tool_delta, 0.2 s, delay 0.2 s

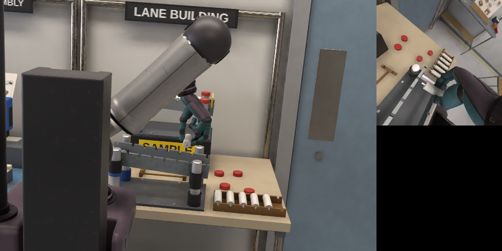R 27 365 1343, -29 96 2, 95 29 -7, 17, tips 15 29 125, 24 61 126, 6 61 125, -10 42 56, -22 42 51. Camera 1408, 2 23 97, 100 -7 0

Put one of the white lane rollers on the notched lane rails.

R511383524503500500485t501512497i499493498m500494498r500499501l501499501
